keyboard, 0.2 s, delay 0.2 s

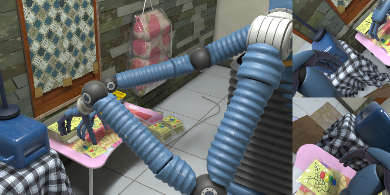R -234 900 1426, 0 100 0, -75 0 -66, 116, tips 15 -24 140, 24 107 143, 6 107 142, -9 32 70. L -240 731 1130, 0 100 0, 83 0 -56, 116, tips 15 27 139, 23 -111 142, 6 -111 142, -11 -112 137. Camera 1253, 0 45 89, 100 -1 0

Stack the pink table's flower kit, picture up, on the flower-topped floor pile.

-
